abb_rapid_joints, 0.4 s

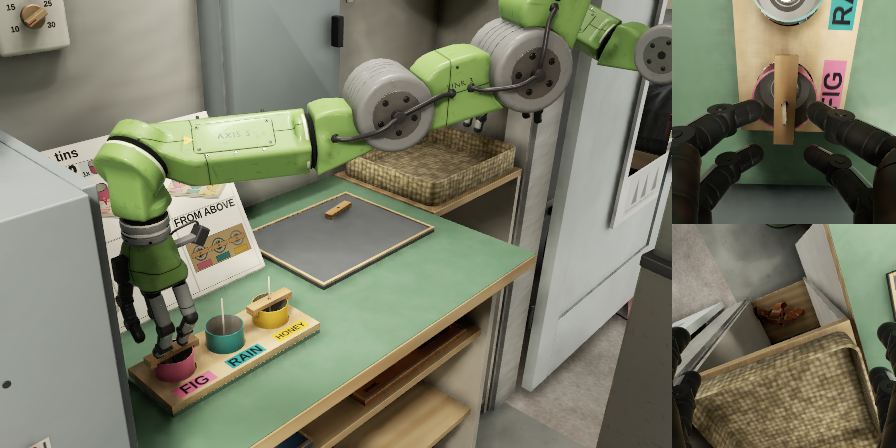R joints -8 -40 93 56 126 140 55, 426 -150 209, 0 0 -100, 20 98 0, 126, tips 18 -74 147, 18 74 147, -18 74 147, -18 -74 147. L joints 66 14 49 24 34 -106 -22, 290 662 86, 0 -1 -100, -98 -18 0, 30, tips 18 23 147, 18 -23 147, -18 -23 147, -18 23 147. Torso joints 810. Base. Camera -443 909 624, 72 -53 -45, -59 -81 1
T_ROB_R: MoveAbsJ [-7.7,-40.0,92.7,56.2,126.1,139.7,55.4], vmax, fine, tool0;
T_ROB_R: g_MoveTo 126.1;
T_ROB_R: Set_thumb [18.4,-73.8,146.7];
T_ROB_R: Set_index [18.4,73.7,146.7];
T_ROB_R: Set_middle [-18.4,73.7,146.7];
T_ROB_R: Set_ring [-18.4,-73.7,146.7];
T_ROB_L: MoveAbsJ [65.7,14.2,48.8,23.9,33.5,-105.7,-21.8], vmax, fine, tool0;
T_ROB_L: g_MoveTo 29.9;
T_ROB_L: Set_thumb [18.3,23.0,146.7];
T_ROB_L: Set_index [18.4,-22.9,146.9];
T_ROB_L: Set_middle [-18.4,-22.9,146.8];
T_ROB_L: Set_ring [-18.4,23.0,146.8];
Set_torso [810.4];
Set_base [0.0,0.0,0.0];

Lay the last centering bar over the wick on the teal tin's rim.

T_ROB_L: MoveAbsJ [59.3,0.1,65.6,27.5,38.4,-114.6,-9.5], vmax, fine, tool0;
T_ROB_L: g_MoveTo 27.9;
T_ROB_L: Set_thumb [18.3,22.0,146.7];
T_ROB_L: Set_index [18.4,-21.9,146.9];
T_ROB_L: Set_middle [-18.4,-21.9,146.8];
T_ROB_L: Set_ring [-18.4,22.0,146.9];
